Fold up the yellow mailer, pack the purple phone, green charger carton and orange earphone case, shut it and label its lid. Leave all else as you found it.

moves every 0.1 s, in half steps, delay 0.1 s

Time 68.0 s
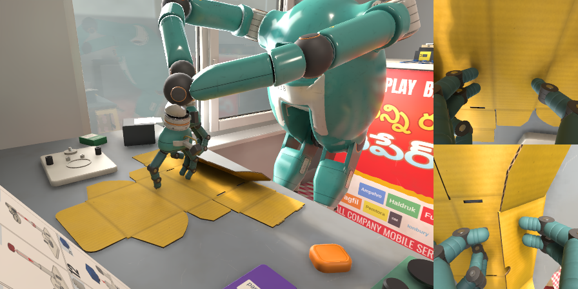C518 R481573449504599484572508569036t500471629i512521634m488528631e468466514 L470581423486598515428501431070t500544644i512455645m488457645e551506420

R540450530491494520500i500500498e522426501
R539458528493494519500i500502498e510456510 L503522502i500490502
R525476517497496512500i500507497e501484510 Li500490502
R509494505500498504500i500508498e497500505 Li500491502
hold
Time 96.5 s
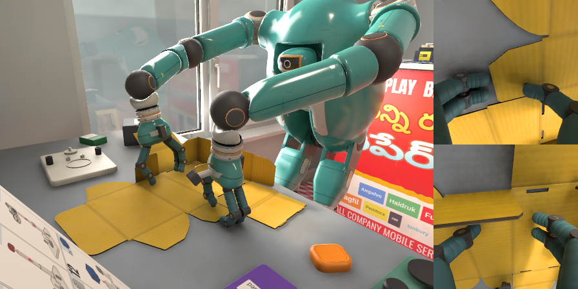C518 R465579428522597492571490570068t500458643i512543645m488543645e478506501 L501585388493599516447483583039t500529629i512473630m488473630e574506396

L489502507i500498501
Rt500496502 L487502511i500498502m500499501
L487502511
Rt500495501 L488504509
Li500502501
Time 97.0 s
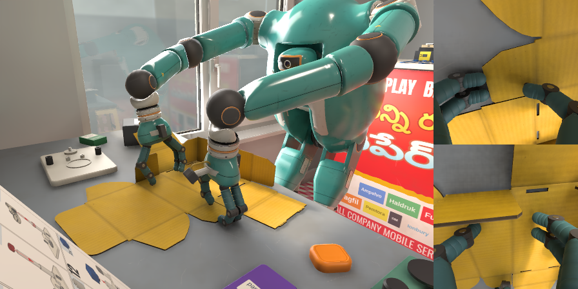C518 R465578428521597492571490570068t500457644i512543645m488543645e477506501 L499585389493599515446484582042t500529629i512468630m488472631e572506398

Rt500495501 Li500504501
Li500505501
Rt500494501 L493504505i500506501
L493502505
L491498504i500507501
Rt500494500 Li500508500
Rt500493500 Li500509500
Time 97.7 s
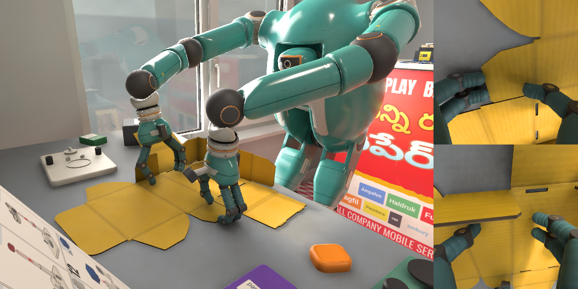C518 R465578428521597492571490570068t500457644i512543645m488543645e477506501 L499584389494599515446484582042t500529629i512468632m488472631e572506398

L492494507501502503500i500510499
L492490507499502506500
Rt500493501 L492492507i500511497
L494496506500500504500i500512496
Rt500492501 L493494508497500510500i500512495
